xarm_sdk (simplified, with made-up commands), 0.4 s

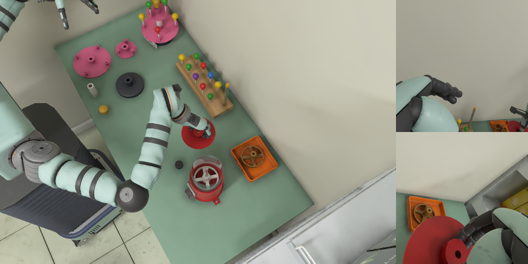R 502 -439 257, 0 0 -100, 47 -88 0, 30, tips 13 17 104, 18 59 105, 3 59 105. L 405 -26 523, -6 -85 -53, -100 8 -2, 81, tips 13 10 103, 18 -89 104, 3 -89 105. Camera 201 -787 1335, 25 30 -92, 75 -66 0
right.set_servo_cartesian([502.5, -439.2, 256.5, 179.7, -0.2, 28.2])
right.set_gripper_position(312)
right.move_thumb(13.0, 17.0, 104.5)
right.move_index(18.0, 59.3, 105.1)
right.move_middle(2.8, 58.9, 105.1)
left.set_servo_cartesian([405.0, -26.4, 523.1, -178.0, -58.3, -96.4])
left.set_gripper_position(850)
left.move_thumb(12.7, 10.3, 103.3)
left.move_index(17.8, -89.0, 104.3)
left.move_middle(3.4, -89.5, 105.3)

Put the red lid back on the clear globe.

right.set_servo_cartesian([463.5, -517.3, 264.7, 180.0, 0.3, 28.1])
right.set_gripper_position(154)
right.move_thumb(14.0, 30.6, 101.4)
right.move_index(17.5, 51.5, 103.6)
right.move_middle(3.1, 53.6, 103.3)
left.set_servo_cartesian([404.7, -27.1, 523.2, -177.9, -58.3, -96.5])
